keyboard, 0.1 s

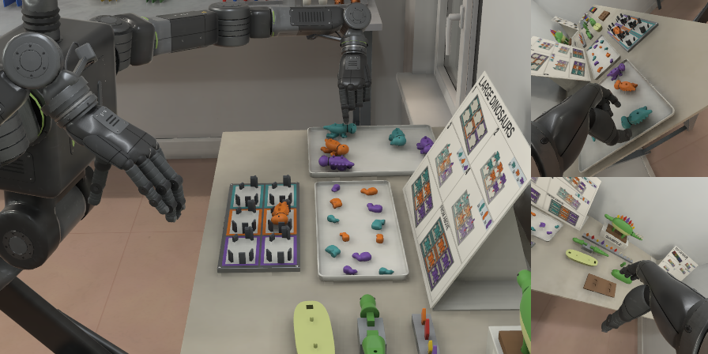R -193 514 947, 0 100 0, 97 0 -25, 96, tips 15 -12 123, 21 106 124, 4 106 125, -13 107 122, -28 104 102. L 163 762 1805, 0 100 0, 11 0 99, 32, tips 15 -14 125, 15 -79 125, 6 -43 74, -10 -40 66, -21 -39 60. Base. Camera 827, -2 46 89, 100 4 0

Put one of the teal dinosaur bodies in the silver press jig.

L> f6 x7 thumb 0 -1 0 index 0 1 0
